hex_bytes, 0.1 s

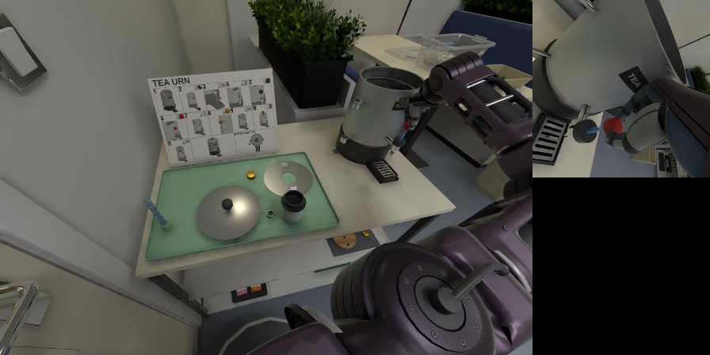R 417 328 509, 27 96 -2, 13 -2 99, 8, tips 12 25 105, 13 54 105, 6 37 52, -9 35 47, -18 35 43. Base. Head -37 48. Camera 532, 0 74 67, 100 0 0

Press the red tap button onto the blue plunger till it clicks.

80A7FF8188078387FFFFF800800800800800800800800800800800800800800800800800800800800
